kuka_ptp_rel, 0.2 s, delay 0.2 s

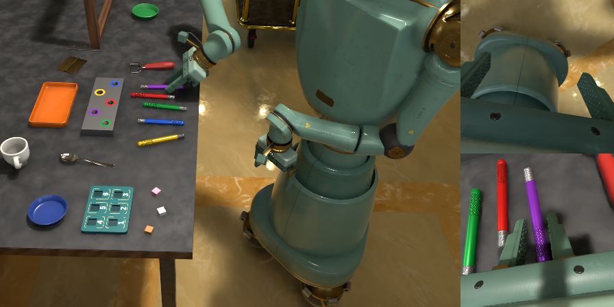R joints 36 69 -75 132 33 -105 145, 388 -373 816, 57 -42 -70, -60 -80 -1, 26. L joints 11 -3 -52 92 40 -117 91, 284 -22 665, 0 0 -100, 0 -100 0, 110. Torso joints 306. Camera 1046 564 1712, -49 -50 -72, -76 65 7

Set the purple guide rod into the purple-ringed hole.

R: GRIP(0.0)
